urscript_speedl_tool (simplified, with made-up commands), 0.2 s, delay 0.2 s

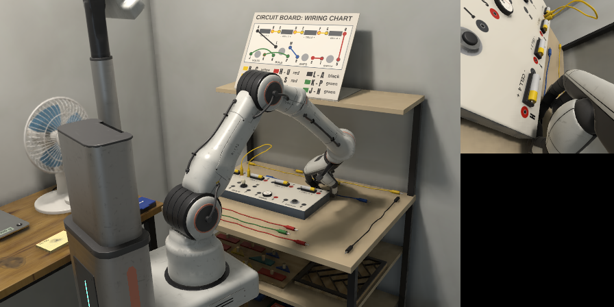R 309 769 1658, 31 92 25, -61 -1 79, 0, tips 24 52 154, 27 79 154, 9 64 89, -14 59 80, -31 59 73. Camera 1519, -2 34 94, 100 5 0

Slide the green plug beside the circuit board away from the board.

speedl(in_tool([0.000, 0.000, 0.000, 0.00, 0.00, 0.00]), a=5)
rq_move(255)
set_thumb([-0.001, 0.007, -0.003])
set_index([0.002, -0.012, -0.001])
set_middle([0.000, 0.000, 0.000])
set_ring([0.000, 0.000, 0.000])
set_little([0.000, 0.000, 0.000])
